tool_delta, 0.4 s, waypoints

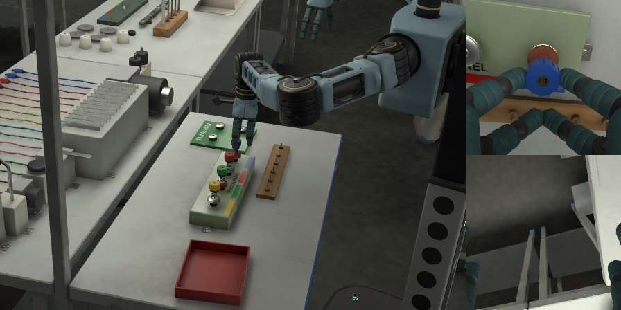R 303 696 2150, 0 100 0, -48 0 -88, 112, tips 19 -66 131, 19 66 131, -19 66 131, -19 -66 131. L 78 878 1720, 0 100 0, 11 0 99, 22, tips 18 18 131, 19 -20 131, -19 -6 127, -19 6 126. Base. Camera 981, 3 47 88, 100 -6 0

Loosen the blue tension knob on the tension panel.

R500500500500500500500 L511517499500500370486t500486495i500521492m500507497r500493496 B500500500
